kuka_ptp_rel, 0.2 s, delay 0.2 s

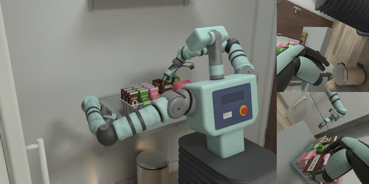R joints 119 59 -84 115 121 -53 -1, 446 9 193, 25 0 -97, -3 100 -1, 29, tips 13 11 104, 13 68 105, 5 37 57. L joints 13 73 4 100 145 -96 -69, 433 376 21, 32 -16 -93, 23 97 -8, 13, tips 12 -27 104, 21 -53 105, 5 -52 105. Torso joints 183. Base. Camera -855 918 701, 83 -45 -33, -49 -87 -2

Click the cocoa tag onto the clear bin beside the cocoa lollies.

R: PTP_REL {A1 2.08, A2 -8.11, A3 -0.51, A4 -6.74, A5 -0.50, A6 0.27, A7 2.11}
R: GRIP(14.2)
L: PTP_REL {A1 -0.02, A2 0.16, A3 0.14, A4 0.13, A5 0.13, A6 0.02, A7 0.10}
L: GRIP(13.9)
SET_torso({t1 -1.0})
